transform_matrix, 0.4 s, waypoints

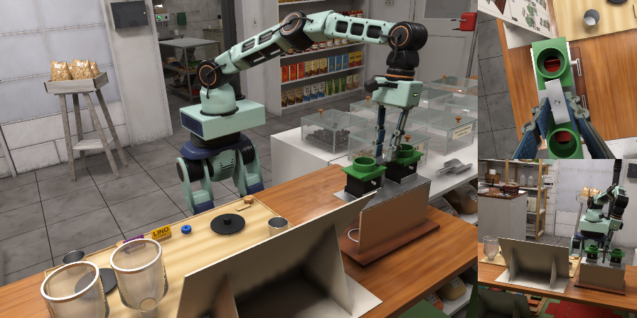R 685 132 251, 2 -18 -98, -100 -8 0, 29. Base. Camera 1256 -618 647, -80 45 -41, 52 85 -8
matrix: 0.077 -0.997 0.017 0.685 -0.981 -0.078 -0.177 0.132 0.177 -0.003 -0.984 0.251; gripper: 0.029
base: 0.000 0.000 0.000

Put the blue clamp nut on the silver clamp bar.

matrix: 0.072 -0.997 0.017 0.685 -0.981 -0.074 -0.177 0.132 0.177 -0.003 -0.984 0.259; gripper: 0.042
